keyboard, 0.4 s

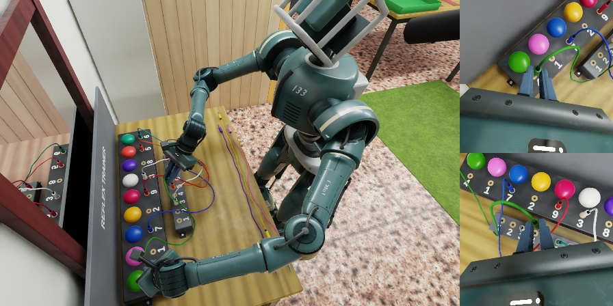R -205 782 541, -47 78 -41, -74 -10 67, 12. L -213 792 235, -49 80 35, 62 4 78, 12. Base. Camera 930, 2 76 65, 100 -2 0

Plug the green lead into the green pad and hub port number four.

R> d9 f35 k8 e5 x12 L> f29 s1 i6 q2 j4 x12
